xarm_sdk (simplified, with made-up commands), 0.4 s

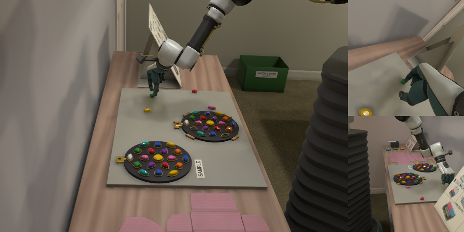R 92 -754 857, 1 0 -100, -56 -83 -1, 15, tips 15 26 125, 15 68 125, 6 44 74, -10 40 66, -21 39 59. Base. Camera 1217 31 1510, -75 -45 -49, -55 83 6
arm.set_servo_cartesian([91.6, -754.1, 857.4, -179.7, -0.2, -33.8])
arm.set_gripper_position(132)
arm.move_thumb(15.2, 25.9, 124.6)
arm.move_index(15.3, 67.7, 125.1)
arm.move_middle(5.9, 44.0, 74.3)
arm.move_ring(-9.8, 40.1, 66.0)
arm.move_little(-21.1, 39.3, 59.4)
base.move(0.0, 0.0, 0.0)

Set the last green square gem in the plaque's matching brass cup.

arm.set_servo_cartesian([69.9, -767.7, 857.7, -180.1, -0.2, -35.3])
arm.set_gripper_position(131)
arm.move_thumb(15.3, 25.8, 124.6)
arm.move_index(15.0, 66.9, 125.2)
arm.move_middle(5.8, 44.0, 74.4)
arm.move_little(-21.6, 39.3, 58.9)
base.move(0.0, -0.1, 0.0)
